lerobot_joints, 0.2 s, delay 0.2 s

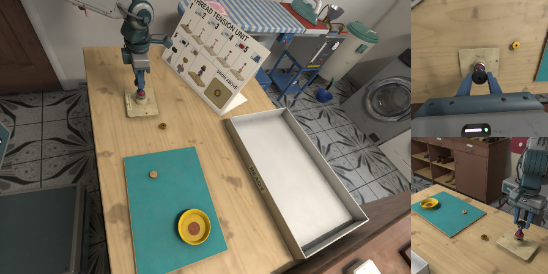R joints -27 37 1 80 -1 63 21, 582 270 117, 0 0 -100, 12 -99 0, 35. Torso joints 436. Camera 562 -274 598, 32 50 -81, 94 -24 23
{"j1.pos": -26.7, "j2.pos": 37.0, "j3.pos": 1.1, "j4.pos": 80.2, "j5.pos": -1.1, "j6.pos": 62.7, "j7.pos": 21.4, "grip.pos": 32, "t1.pos": 436.0}

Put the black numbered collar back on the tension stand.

{"j1.pos": -26.7, "j2.pos": 38.2, "j3.pos": 1.1, "j4.pos": 81.4, "j5.pos": -1.1, "j6.pos": 60.3, "j7.pos": 21.5, "grip.pos": 27, "t1.pos": 436.0}
